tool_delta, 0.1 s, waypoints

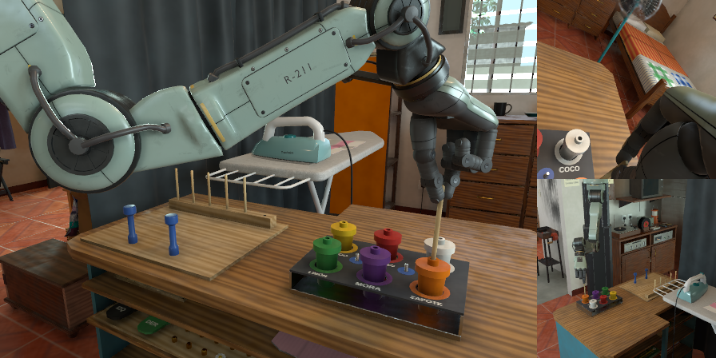R 250 141 516, 6 100 3, 91 -7 41, 0, tips 19 45 148, 22 67 150, 8 53 81, -14 50 72. Base. Camera 349, 0 23 97, 100 1 0

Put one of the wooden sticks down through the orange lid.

R501498520t501504499i501496499m500500499r500499500 B499500500
